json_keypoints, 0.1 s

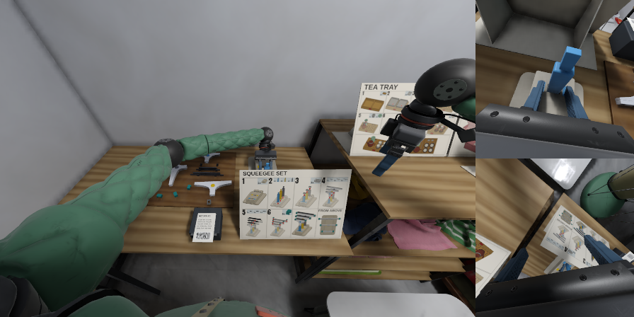R 522 -375 383, 0 1 -100, -82 58 0, 110. L 723 -80 67, -75 -7 -66, -9 100 0, 41. Base. Camera 146 3 700, 73 8 -68, 11 -99 0
{"right": {"points": [521.9, -376.2, 503.0, 575.1, -412.9, 382.9, 468.8, -338.1, 383.2]}, "left": {"points": [812.7, -72.5, 146.1, 719.9, -50.2, 67.3, 725.4, -110.6, 67.0]}, "base": [0.0, 0.0, 0.000]}

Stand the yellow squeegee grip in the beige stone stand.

{"right": {"points": [521.7, -376.0, 503.1, 575.0, -412.8, 382.9, 468.7, -337.9, 383.3]}, "left": {"points": [822.6, -70.5, 155.5, 729.8, -48.1, 76.7, 735.2, -108.5, 76.5]}}
